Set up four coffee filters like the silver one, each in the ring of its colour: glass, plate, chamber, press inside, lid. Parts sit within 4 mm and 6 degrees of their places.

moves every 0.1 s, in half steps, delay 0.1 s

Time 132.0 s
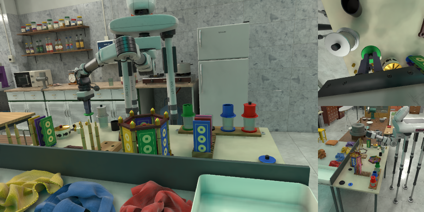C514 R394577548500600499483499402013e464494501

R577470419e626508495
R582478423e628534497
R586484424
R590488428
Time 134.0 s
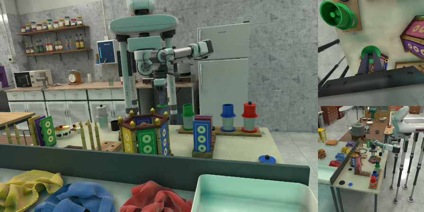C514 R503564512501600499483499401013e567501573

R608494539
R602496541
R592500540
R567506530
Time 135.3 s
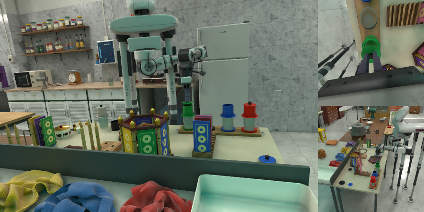C514 R533567524501600500483500401013e567508608

R498516500
R500508500
R500504500
hold
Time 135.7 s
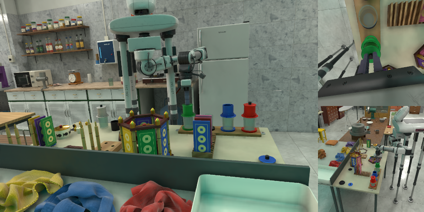C514 R533569524501600500483500401013e567509608

hold
R500500500500500500512
hold
hold
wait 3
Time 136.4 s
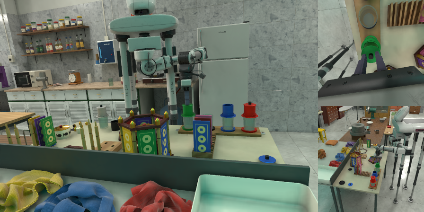C514 R533569524501600500483500401025e567509608

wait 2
R500482500
R496466498500498500507
R479468490502494502500
R456482482503490506500
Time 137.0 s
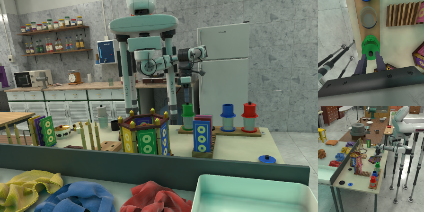C514 R532564523501600500485500401030e567506607

R429492470501486510500
R407496464499482512500
R394498461501478512500
R390498461501478512500
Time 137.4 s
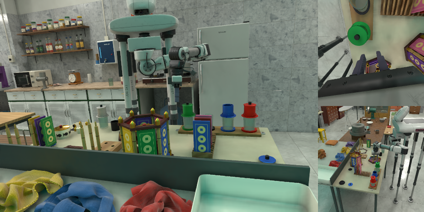C514 R516563518494600500495500400032e569505596

R388498463499478514500
R389498465497478514500
R389498467497478514500
R387500470497478514500
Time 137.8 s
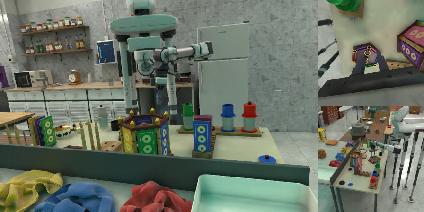C514 R493563510485599498512500401032e568503575

R387500472497478514500
R387498474497478512500
R386498478495476512500
R386498480495476512500
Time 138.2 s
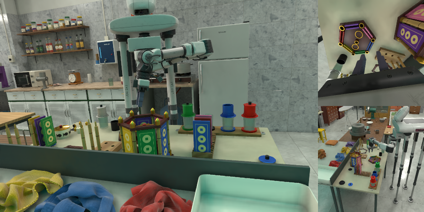C514 R468563504477597493528500404032e563501555

R386498482495478514500
R386498482493478513500
R386498486493478513500
R385498488493478513500
